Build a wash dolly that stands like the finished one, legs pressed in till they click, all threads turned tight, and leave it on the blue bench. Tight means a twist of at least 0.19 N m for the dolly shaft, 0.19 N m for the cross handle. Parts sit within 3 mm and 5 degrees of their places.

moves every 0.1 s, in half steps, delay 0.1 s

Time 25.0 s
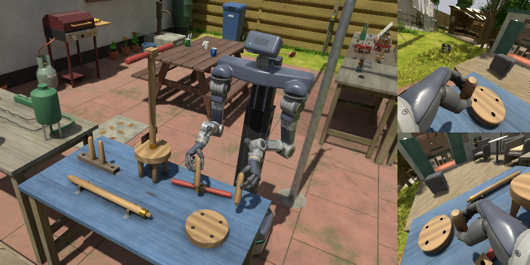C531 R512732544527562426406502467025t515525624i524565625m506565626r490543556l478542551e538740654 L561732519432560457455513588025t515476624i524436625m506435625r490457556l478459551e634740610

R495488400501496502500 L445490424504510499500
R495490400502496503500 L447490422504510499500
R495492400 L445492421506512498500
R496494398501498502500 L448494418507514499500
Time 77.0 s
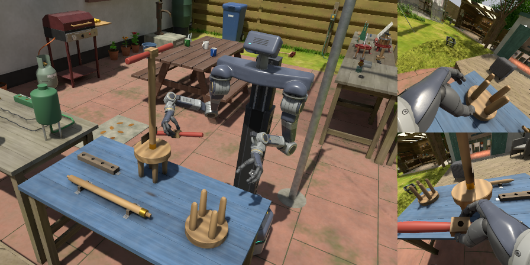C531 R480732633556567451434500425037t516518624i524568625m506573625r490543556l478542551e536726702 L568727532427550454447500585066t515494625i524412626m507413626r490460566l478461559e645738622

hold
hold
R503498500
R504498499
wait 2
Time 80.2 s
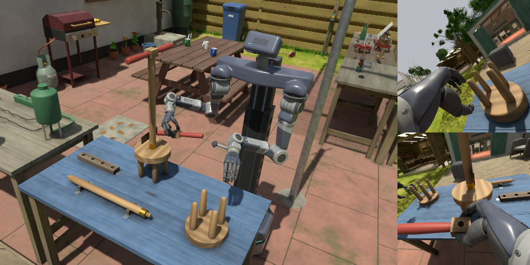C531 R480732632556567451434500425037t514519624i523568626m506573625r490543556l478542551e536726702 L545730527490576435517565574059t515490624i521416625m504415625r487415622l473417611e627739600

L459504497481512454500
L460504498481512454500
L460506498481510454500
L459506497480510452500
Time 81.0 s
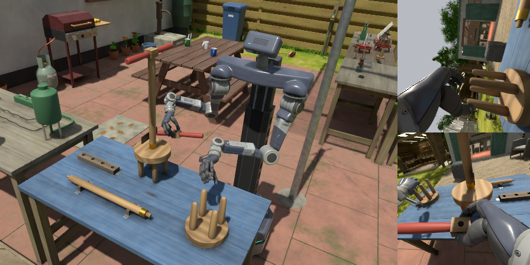C531 R480732632556567451434500425037t515519624i524568626m506573625r490543556l478542551e536726702 L527732525527546415572548549059t515490624i521416625m504415625r487415622l473417611e611734589

L467510493481510454500
L470510491481510454500
L473514488481510454500
L480516485483508455500
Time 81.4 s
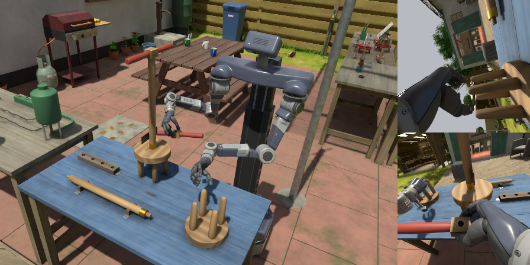C531 R480732632556567451434500425037t515519624i524568626m506573625r490543556l478542551e536726702 L519734523533522408589525538059t515490624i521416625m504415625r487415622l473417611e605730585

L489516483483508460500
L496514482487508467500
L503510485491504479500
L503506495497502490500
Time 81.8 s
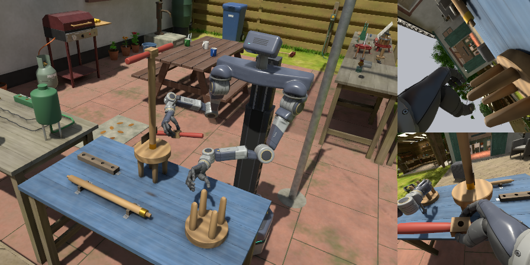C531 R480732632556567451434500425037t515519624i524568626m506573625r490543556l478542551e536726702 L517737518531501405595501531059t515490624i521416625m504415625r487415622l473417611e603728583

hold
hold
L503498500
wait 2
L504496499
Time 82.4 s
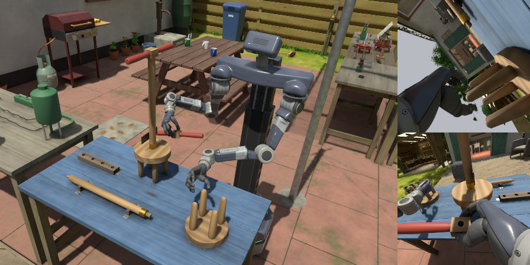C531 R480732632556567451434500425037t515519624i524568626m506573625r490543556l478542551e536726702 L517737518531500405595499531059t515490624i521416625m504415625r487415622l473417611e603728583

hold
hold
L504500499
L509510485
L514520469498500501500
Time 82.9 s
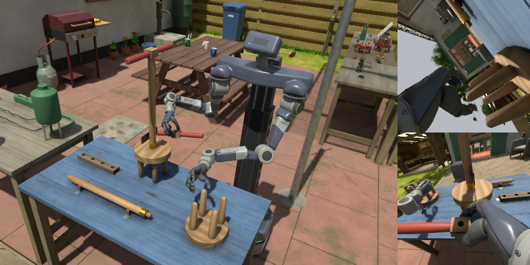C531 R480732632556567451434500425037t515519624i524568626m506573625r490543556l478542551e536726702 L517738517531500405595499531059t515490624i521416625m504415625r487415622l473417611e604728582

L517526461
L516528459
L518530458
L518528458
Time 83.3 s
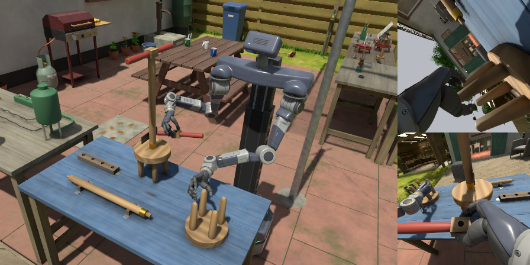C531 R480732632556567451434500425037t515519624i524568626m506573625r490543556l478542551e536726702 L520744509531500405595500531059t515490624i521416625m504415625r487415622l473417611e605728580

L518528458
L516528459
L514524463
L514520469
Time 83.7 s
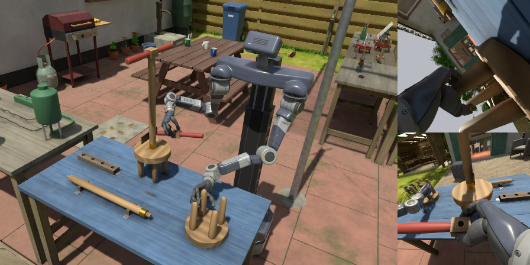C531 R480732632556567451434500425037t515519624i524568626m506573625r490543556l478542551e536726702 L524751499531500405595500531059t515490624i521416625m504415625r487415622l473417611e604726577

L509510483
L505502496
Rt504527493m499490498
hold
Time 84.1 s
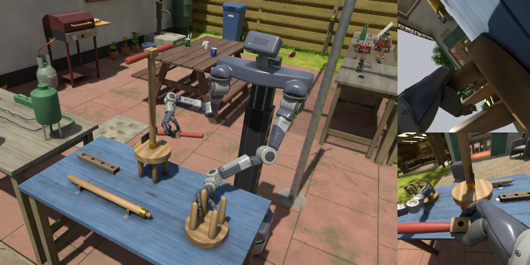C531 R480732632556567451434500425037t515519624i524568626m506573625r490543556l478542551e536726702 L525753496531500405595500531059t515490624i521416625m504416625r487415622l473417611e604725576

Li500499500
Lt516492501i501490499m500496500r500499500
Lt542471494i502471494m500479501r499489500l499495498
Lt554448479i504457485m500455495r498469496l494483493
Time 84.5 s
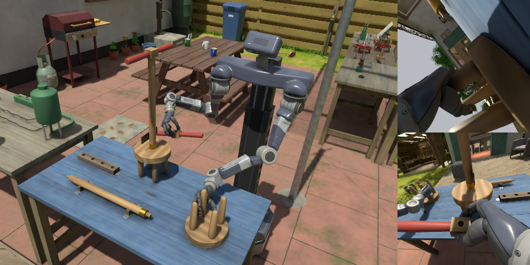C531 R480732632556567451434500425037t516519624i524568626m506573625r490543556l478542551e536726702 L525753496531500405595500531059t518489625i521414625m504416625r487415622l473417611e604725576

Lt538431461i505452475m501437480r496451483l491470485
Lt497429454m501454481r496458481l489466478
Lt483450465i503479483r498477486
Lt484464474i502497497r499492494
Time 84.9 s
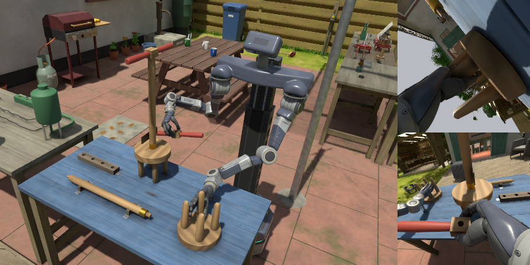C531 R480732632556567451434500425037t516519624i524568626m506573625r490543556l478542551e536726702 L525752496532497405595498532051t575433600i524369608m503366619r484369609l465385595e604725576

Lt492473480i501516510m502497498r499495495
Lt483479491i498567511m501541512r500515509l500507506
Lt472487499i496594481m502588491r504569509l506543518
Lt460497503i497578454m501593455r506597474l514577498
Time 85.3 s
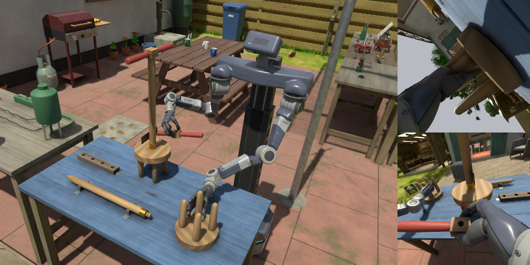C531 R480732632556567451434500425037t516519624i524568626m506573625r490543556l478542551e536726702 L525752496531495405595495531028t575434600i524400617m504383625r484372612l462383592e603725576

Lt465499501i498537453m500557442r506577443l515574463
Lt473495498i499508472r503531444l505542454
Lt487499498i499500485l505510467
Lt493499496i500498488m501499492r500497488l503498480
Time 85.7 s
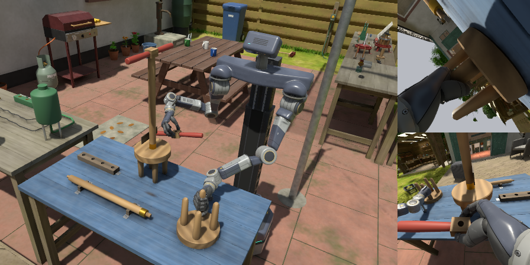C531 R480732632556567451434500425037t516519624i524568626m506573625r490543556l478542551e536726702 L524753496531499405595498531000t538435604i521461575m505462575r490465571l474463571e604725576

Rt502527492m500491497 Lt497500496i500496488m501498491r500495489l503496481
L501488504t499501496i500495488m501497491r500494489l503494482
L501470504t499500497i500494487m501496491l503493483
L499452506t499499499i501493487m500494491r499492490l502491485
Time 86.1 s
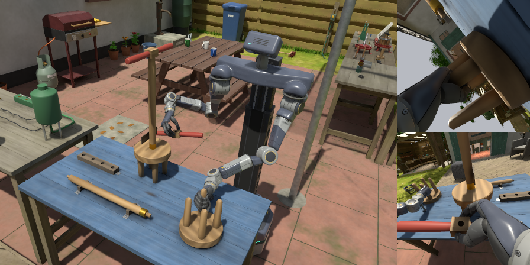C531 R480732632556567451434500425037t515519624i524568626m506573625r490543556l478542551e536726702 L525753496531502405595497531000t534436600i520464571m506466569r491468564l477467563e606726576

L500436503t500500502i501491487m500493492r499491490l502490485
L502442503499500508500t500500503m500492492r499490490l502490484
L505454503505500516500t500498501m500491492r499489490l503490484
L505462506514500524500t500498501m500490492r499488490
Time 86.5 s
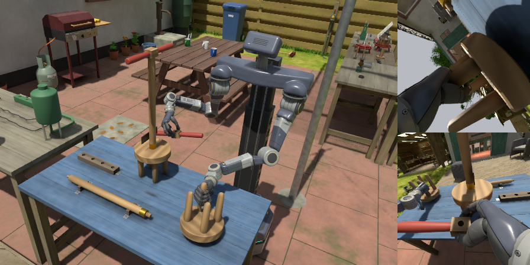C531 R480732632556567451434500425037t515519624i524568626m506573625r490543556l478542551e536726702 L525744496531502405595500531000t535437602i520464570m506466568r491469563l477468562e607727576

L507464509520502532500t499498500l502490484
L512466516522502538500t499497499r498488491l502490483
Rt501527493m500490497 L515470522524502540500m500490492
L516474523524504540500l502490483
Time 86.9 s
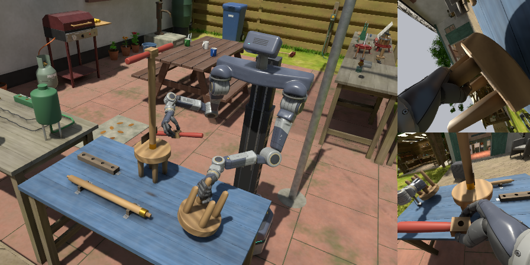C531 R480732632556567451434500425037t515519624i524568626m506573625r490543556l478542551e536726702 L526738498526526407593518532000t535437603i520464570m506466569r491469563l478468562e612731580

L517476525525502539500
L518476526527502540500
L518478529525502541500
L521480530525502541500r499487492
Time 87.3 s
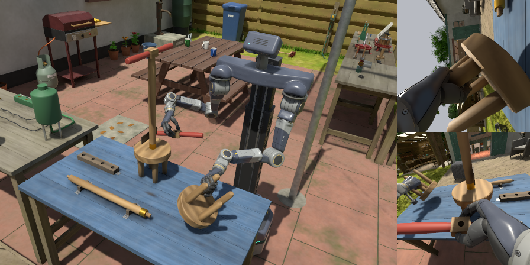C531 R480732632556567451434500425037t514519624i524568626m506573625r490543556l478542551e536726702 L529736504514550414586537535000t535437603i520464570m506465569r491469563l479468561e618734585

L519482531526502543500l502490483
L522484531526502543500m499490492
L523484533525502541500
L523486533525502541500
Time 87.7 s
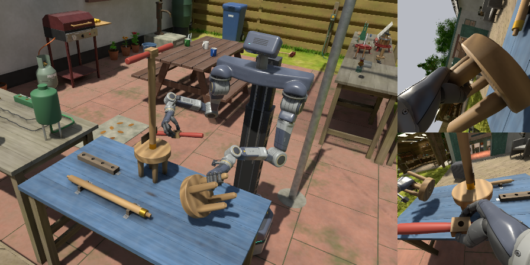C531 R480732632556567451434500425037t514519624i524568626m506573625r490543556l478542551e536726702 L532735509498565424575551542000t535437603i520464570m506466569r491469563l479469561e622737589

L523486533526502543500m500490492
Rt504527493 L525488531526502543500r498487493
L522488534525504544500
L524490534525502544500
